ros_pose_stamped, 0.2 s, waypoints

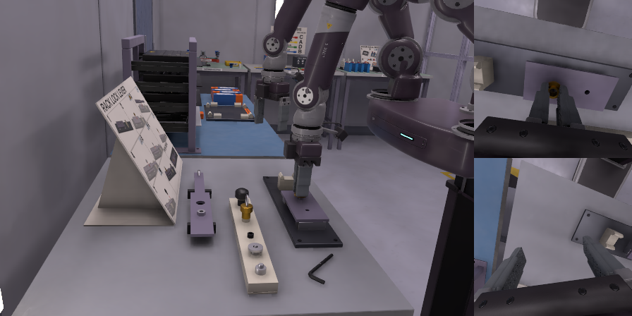R 364 -306 152, -1 1 -100, -50 87 1, 94. L 340 -17 62, 0 0 -100, 0 100 0, 17. Base. Camera 603 834 419, -12 -94 -31, -99 11 5
right_pose: {position: {x: 0.3637, y: -0.3064, z: 0.1516}, orientation: {x: 0.259, y: -0.966, z: -0.005, w: 0.004}}
right_gripper: {position: 0.0940}
left_pose: {position: {x: 0.3400, y: -0.0175, z: 0.0623}, orientation: {x: 0.001, y: 1.000, z: 0.001, w: 0.001}}
left_gripper: {position: 0.0170}
base: {forward: 0.0000, left: 0.0000, turn_left: 0.000}

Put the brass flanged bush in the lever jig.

left_pose: {position: {x: 0.3401, y: -0.0172, z: 0.0605}, orientation: {x: 0.001, y: 1.000, z: 0.000, w: 0.001}}
left_gripper: {position: 0.0005}
